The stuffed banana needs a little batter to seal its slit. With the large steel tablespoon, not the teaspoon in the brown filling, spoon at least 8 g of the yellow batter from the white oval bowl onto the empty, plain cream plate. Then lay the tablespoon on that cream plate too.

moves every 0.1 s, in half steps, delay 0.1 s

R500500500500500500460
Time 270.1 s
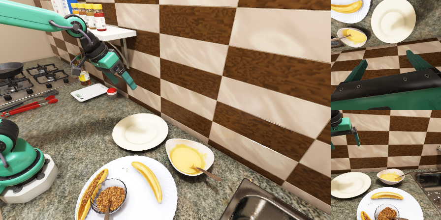C535 R461566386542588523431515571110

R507502493499498499460
R519506482493494496460
R542514457486486491500
R569522431476476487461
R593530406466466485500
R610536389458458485500
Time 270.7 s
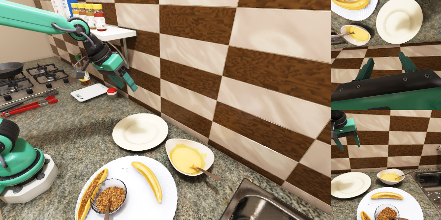C535 R467567381544587520427522565070

R617540379454454486500
R623544374452450488500
R623548374452446493500
R624550375451442498500
R623556380452440502500
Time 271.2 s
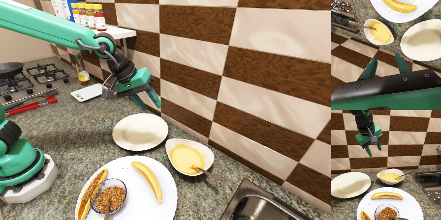C535 R489575359547588508415543530050

R623560382453436506500
R621566387456432515500
R620572394459430520500
R612578409465430528500
R599582427474436533500
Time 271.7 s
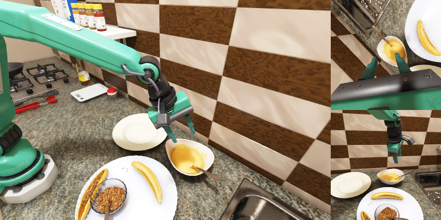C535 R514587337540592500411539476050

R576572449482448534500
R552558470491462528500
R530536485495478518500
hold
hold
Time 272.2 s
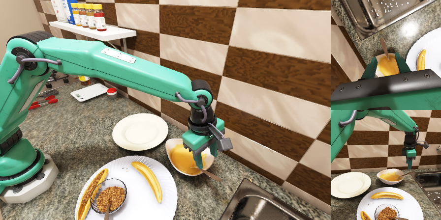C535 R529600327521598498419516443050

hold
hold
R504510499500500500486
R507524496
R511546495
R516562493
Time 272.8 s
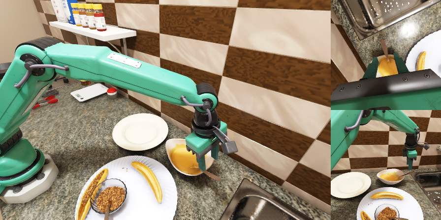C535 R530602327519598499420515442036

R519574493
R519576493
R516566496
R511550497
R506530500
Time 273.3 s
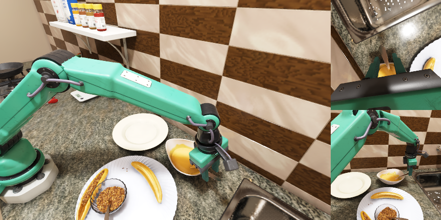C535 R533616325519598498420514442036

hold
hold
hold
R500500500
R500500500500502500464
hold
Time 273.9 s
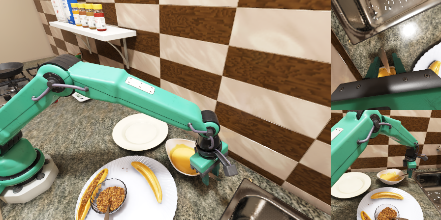C535 R534620325519598498420515442036

hold
R500500500500500500500
hold
hold
hold
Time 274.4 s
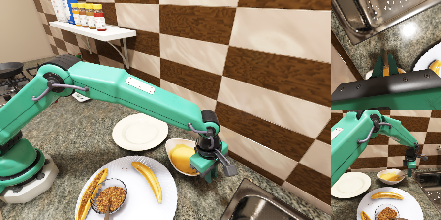C535 R534620325519598498420515442014

hold
hold
hold
R490436515500496500500
R478378538500492500500
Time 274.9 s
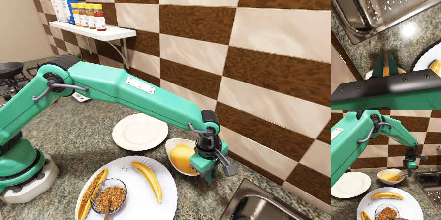C535 R534620326519598498420515442014

R453354587500484500500
R426382629500476500500
R406446665500470497500
R394502682500464494500
R393552686500462492500
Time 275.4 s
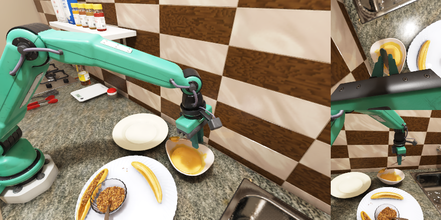C535 R522599346521598501429516432014

R396584683502460490500
R413594652503468492500
R438586606502476493500
R463560560502488493500
R481532526502494493500
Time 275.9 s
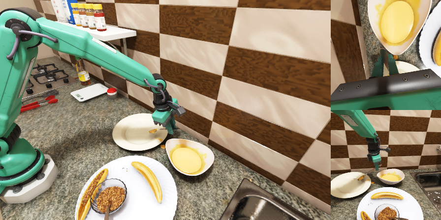C535 R505614376526596507447520418014

hold
hold
R499500501
hold
hold
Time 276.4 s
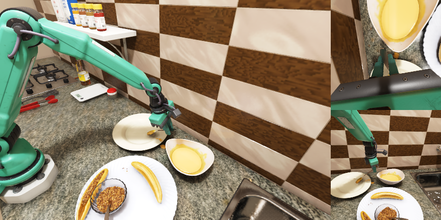C535 R503616378528596508449522417014

hold
hold
hold
hold
hold
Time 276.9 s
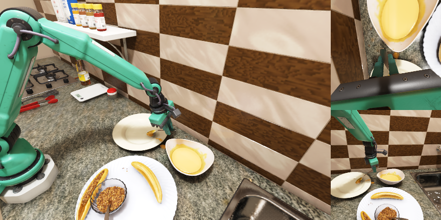C535 R503616378528596508449522417014

hold
hold
hold
hold
hold
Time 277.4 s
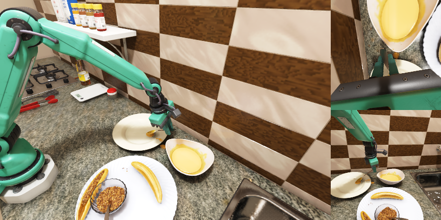C535 R503616378528596508449522417014

R506480492500502503500
R515460481498506504500
R522442465498508504500
R529440453500512506500
R538438433498516507500
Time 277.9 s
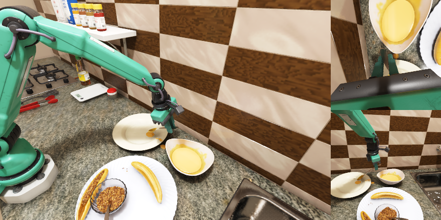C535 R505610375526596507446521418014

R548438418498518507500
R559444399498522507500
R568454385500524506500
R578474370500528506500
R584494362500528506500
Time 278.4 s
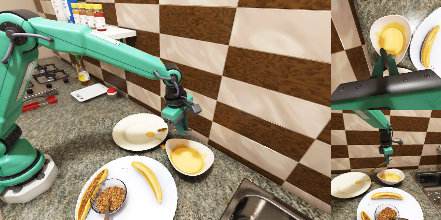C535 R516599357523597503434517427014

R584512365500526506500
R576524377500522506500
R556542402500518503500
R537560429500514500500
R519576451
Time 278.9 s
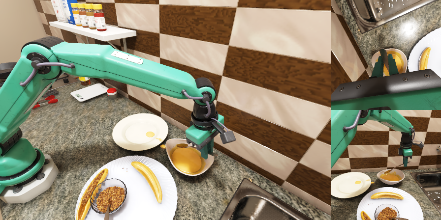C535 R531603333519598499423514438014

R512584466500506500500
R508576479
R505560487
R502536493
hold
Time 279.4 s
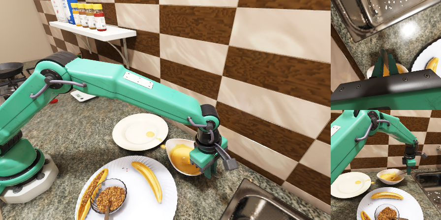C535 R533617327519598499420514441014

R500506500
hold
hold
hold
hold
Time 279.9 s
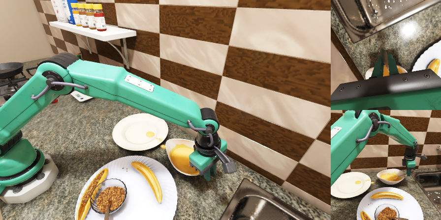C535 R533619327519598499420514441014

R483438519500498500500
R461384543500492500500
R422362589500484500500
R388386626500476500500
R369444650500470497500
